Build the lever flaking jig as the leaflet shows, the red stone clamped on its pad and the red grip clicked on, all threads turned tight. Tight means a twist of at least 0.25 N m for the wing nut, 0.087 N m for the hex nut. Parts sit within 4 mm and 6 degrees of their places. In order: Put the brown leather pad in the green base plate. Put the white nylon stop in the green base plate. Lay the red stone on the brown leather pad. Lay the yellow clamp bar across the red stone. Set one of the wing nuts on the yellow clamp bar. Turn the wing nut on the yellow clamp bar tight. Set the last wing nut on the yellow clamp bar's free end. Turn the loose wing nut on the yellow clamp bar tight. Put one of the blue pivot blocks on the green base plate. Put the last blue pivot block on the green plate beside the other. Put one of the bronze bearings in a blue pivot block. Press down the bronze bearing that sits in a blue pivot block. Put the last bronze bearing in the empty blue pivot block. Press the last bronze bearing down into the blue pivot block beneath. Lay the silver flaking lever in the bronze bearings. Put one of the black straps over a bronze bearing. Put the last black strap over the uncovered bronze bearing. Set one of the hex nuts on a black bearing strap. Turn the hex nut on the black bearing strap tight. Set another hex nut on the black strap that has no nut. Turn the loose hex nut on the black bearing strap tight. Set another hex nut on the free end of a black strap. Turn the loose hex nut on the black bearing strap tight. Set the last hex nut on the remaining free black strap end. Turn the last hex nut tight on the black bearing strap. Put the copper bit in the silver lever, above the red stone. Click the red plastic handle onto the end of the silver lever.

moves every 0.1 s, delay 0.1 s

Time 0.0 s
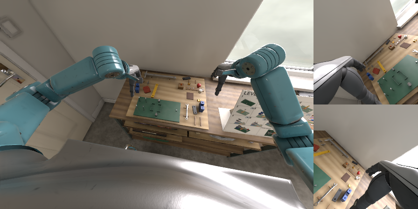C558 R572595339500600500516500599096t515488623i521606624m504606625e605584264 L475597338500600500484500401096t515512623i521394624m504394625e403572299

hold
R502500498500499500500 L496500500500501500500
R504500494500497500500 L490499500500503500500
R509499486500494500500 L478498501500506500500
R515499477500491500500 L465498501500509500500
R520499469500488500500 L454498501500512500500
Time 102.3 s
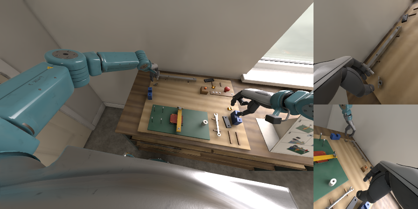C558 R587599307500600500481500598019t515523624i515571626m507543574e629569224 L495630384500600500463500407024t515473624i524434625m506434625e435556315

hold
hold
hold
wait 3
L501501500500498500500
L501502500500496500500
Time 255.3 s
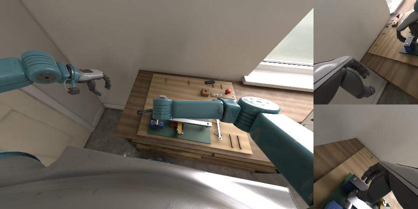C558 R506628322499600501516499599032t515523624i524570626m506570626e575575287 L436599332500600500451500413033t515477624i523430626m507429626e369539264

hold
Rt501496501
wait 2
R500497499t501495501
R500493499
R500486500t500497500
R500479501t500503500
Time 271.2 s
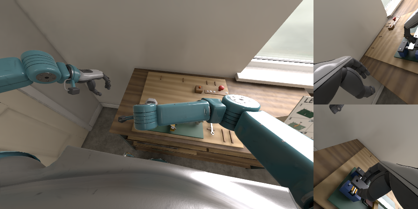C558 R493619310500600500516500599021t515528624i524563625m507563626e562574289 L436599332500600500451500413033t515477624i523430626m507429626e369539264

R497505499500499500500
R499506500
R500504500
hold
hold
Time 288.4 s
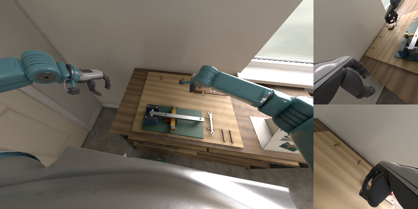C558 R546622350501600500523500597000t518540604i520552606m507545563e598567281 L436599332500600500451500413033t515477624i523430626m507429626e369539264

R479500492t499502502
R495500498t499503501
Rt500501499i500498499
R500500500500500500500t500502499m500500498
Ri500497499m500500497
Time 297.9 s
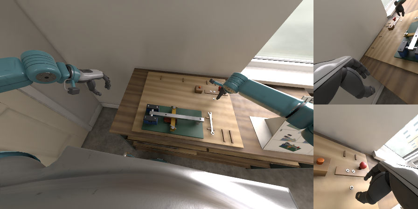C558 R600632350500600500572500569028t515517625i515577626m506543574e614566268 L436599332500600500451500413033t515477624i523430626m507429626e369539264

Rt500477500i500527499
Rt500478498i500520498
Rt500486498
Rt500491498i500505498
hold
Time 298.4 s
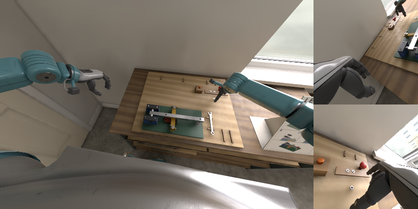C558 R600632350500600500572500569069t515490624i515603624m506543574e614566268 L436599332500600500451500413033t515477624i523430626m507429626e369539264

hold
hold
R500499500500499500500t500507501i500491502
R500498500500497500500t500513501i500485502
R500497501500495500500t500515500i500483495
R500497501500493500500t500512495i500487490
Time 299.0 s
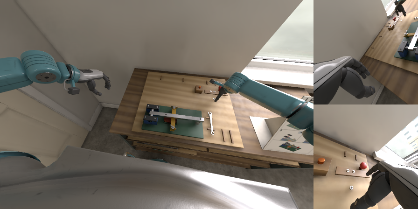C558 R600632350500600500570500572052t515500624i515590624m506543574e614566268 L436599332500600500451500413033t515477624i523430626m507429626e369539264

R500497501499490500500t500512488i501488483
R500498501500487500500t500512484i501489488
R501499501500486500500t501510487i502490493
R501500501500486500500t501511493i501490499
R500500502500486500500t501510498i501489500
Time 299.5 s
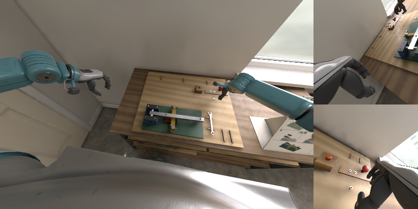C558 R600631351500600500554500584027t516517608i517573608m506543574e617564265 L436599332500600500451500413033t515477624i523430626m507429626e369539264

R500500502500486500500t501511499i501489500
R500500502500486500500i501494500
R501500501500486500500t501505500i501496500
R501500501500486500500t500505500
R501500502500486500500t499496500i500497499m500500499
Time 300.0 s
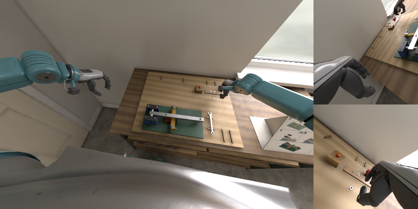C558 R600631351500600500531500595008t518530607i518562608m506543574e619563263 L436599332500600500451500413033t515477624i523430626m507429626e369539264

R500500502500486501500t500498500i500500499m500501500e503493499
R500500502500486501500t501502500m500501500
R501500501500487500500t501503499i500498499m500500499
R500501501500487500500t500501499i500500501m500499500
R500500501500486500500t500501499i500499500
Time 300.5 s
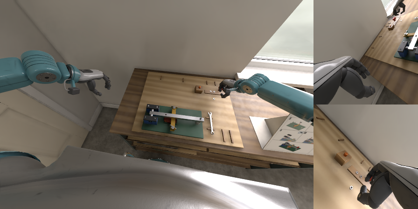C558 R601631352500600500504500600006t518531606i518560607m506544573e621560262 L436599332500600500451500413033t515477624i523430626m507429626e369539264

R500500502500486500500t500503499i500498499m500500499
R501501502500486500500t500500501i500500499m500500501
R500503502500486500500t500501501i500501501m500500501
R500505501500488500500
R500507500500491500500
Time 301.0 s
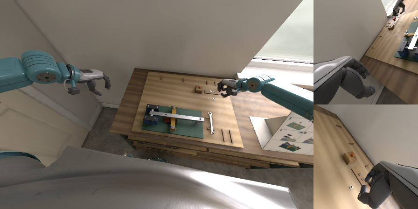C558 R601632353500600500479500598005t518532607i518561608m506543574e620560264 L436599332500600500451500413033t515477624i523430626m507429626e369539264

R500508500500494500500
R500507500500497500500
R500504500
R500502500
hold
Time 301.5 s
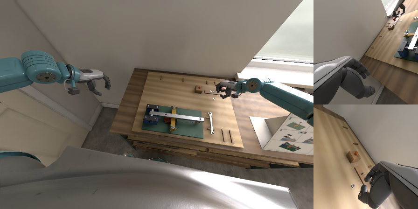C558 R601635353500600500474500596004t518533607i518561608m506543574e619562264 L436599332500600500451500413033t515477624i523430626m507429626e369539264

R500500500
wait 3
R497505499
R495512499500501500500
R492519498500503500500
R492522498500503500500
R494520498500502500500e494507504
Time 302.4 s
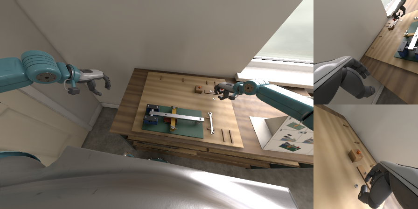C558 R599639353500600500476500597004t518533607i518561608m506543574e618564265 L436599332500600500451500413033t515477624i523430626m507429626e369539264

R498516499e495504503
R499508500
hold
hold
hold
R501502501
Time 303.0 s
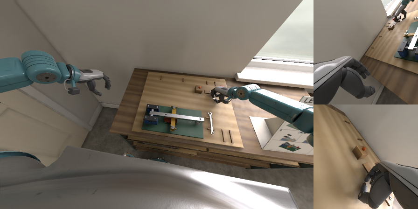C558 R597646352500600500477500597004t518533607i518561608m506543574e616566266 L436599332500600500451500413033t515477624i523430626m507429626e369539264

R501505501
R500505500
R499504500
R500500500
hold
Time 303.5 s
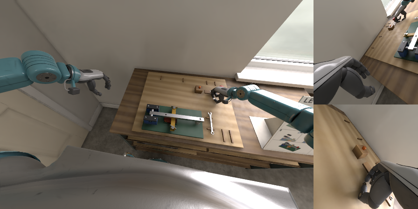C557 R598647353500600500477500597004t518533607i518560608m506543574e615567266 L436599332500600500451500413033t515477624i523430626m507429626e369539265

Ri499501500
hold
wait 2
R499500499t500504500i500496500
Rt500505499i501495500
Rt500504500
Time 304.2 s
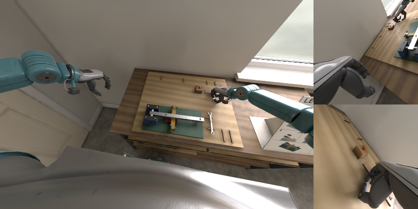C558 R597647352500600500478500597002t518535607i518559608m506543574e615567266 L436599332500600500451500413033t515477624i523430626m507429626e369539264

Ri501495500
R500501500t500499499i500498499m500500499
Rt500501498i500497498m500500497
R500502500
Rt501504498i501497498m500500497
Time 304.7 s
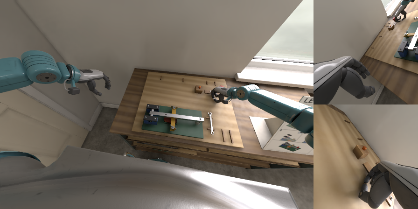C558 R597647353500600500477500597000t518535606i519556608m506543572e615567266 L436599332500600500451500413033t515477624i523430626m507429626e369539264

Rm500500497
Rm500500497
Ri500496499m500500497
R500502500t500505498i500495498m500500497
hold
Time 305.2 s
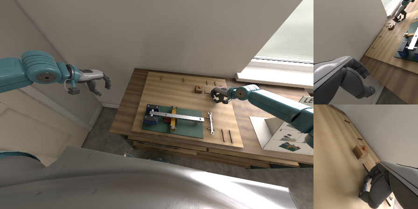C557 R597647353500600500477500597000t518535606i519556608m506543568e615567266 L436599332500600500451500413033t515477624i523430626m507429626e369539264

Rt500506498m500501498
R501501500t500507497i501494497m500501498
hold
Rm500501498
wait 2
R500500500
hold
R501499500
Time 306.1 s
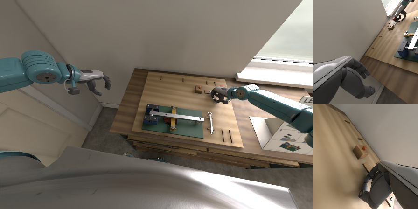C558 R597647353500600500477500597000t518535606i519556608m506545564e615567266 L436599332500600500451500413033t515477624i523430626m507429626e369539264

R501497500
R500494500
R500492500
R500492500
R500492501
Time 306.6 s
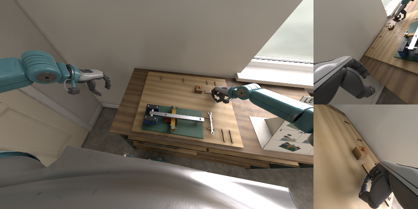C558 R597645352500600500477500597000t517536606i519556608m506545564e616565265 L436599332500600500451500413033t515477624i523430626m507429626e369539264

hold
R500498500
hold
hold
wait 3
R500494500
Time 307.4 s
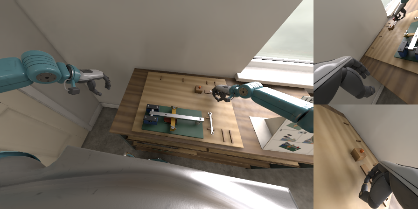C558 R597643352500600500477500597000t517536606i519556608m506545564e617565265 L436599332500600500451500413033t515477624i523430626m507429626e369539264

R500486500
R500473500
R498462500
R487459497500501500500
R474464494
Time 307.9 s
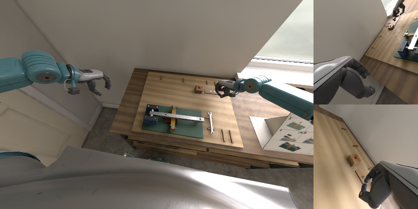C558 R595628352500600500478500598000t517536606i519556608m506545564e621558263 L436599332500600500451500413033t515477624i523430626m507429626e369539264

R460478492500501500500
R451492490500501500500e496499507
R447500489500502500500
R446500489
R446500488499502501500
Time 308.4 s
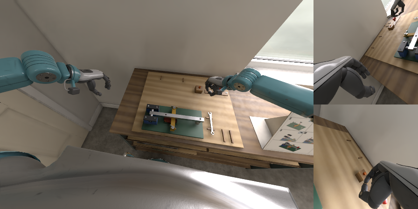C558 R571622347501600500480500598000t517536606i519556608m506545564e619559266 L436599332500600500451500413033t515477624i523430626m507429626e369539264

R446500488
R446501488500501500500e479510519
R446500489500501500500e476510520
R446500489500502500500e472511521
R446501489t501506497m500500499e469512520
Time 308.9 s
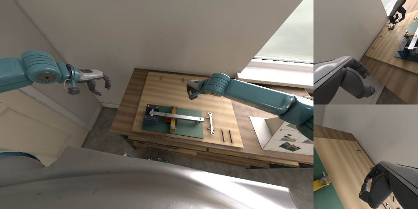C558 R542622341500600500483500599000t517536606i519556608m506545564e607564276 L436599332500600500451500413033t515477624i523430626m507429626e369539264

R446501488500501500500e466512520
R446500488500502500500e463511519
R447500489e460510518
R447500489500502500500e458509516
R447501488e455509514
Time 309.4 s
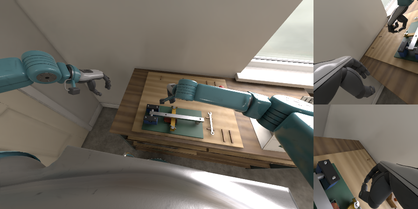C558 R514623334500600500487500599000t518535606i519556608m506545563e587570286 L436599332500600500451500413033t515477624i523430626m507429626e369539264

R447500488500501500500e454508511
R450501489500501500500t501504499i501496498e455506508
R457502491501502500500t501502499i501497498e460505505
R470505494t501503499m500500501e472504502
R484507496m500499502
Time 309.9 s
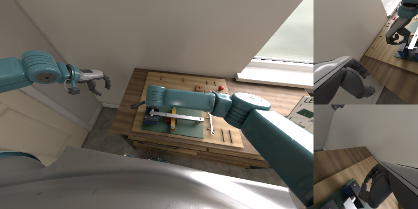C558 R490624329500600500489500599000t518535606i519556607m506545563e565573289 L436599332500600500451500413033t515477624i523430626m507429626e369539264

R494505499
hold
hold
hold
hold
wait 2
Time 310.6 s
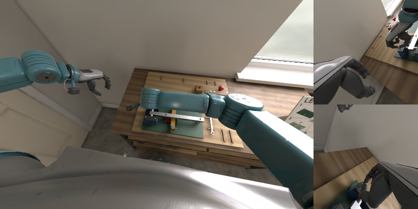C558 R489625329500600500489500599000t518536606i519556607m506544565e564574289 L436599332500600500451500413033t515477624i523430626m507429626e369539264

R500495500
R500491501
R504489506
R509490513
R517495525
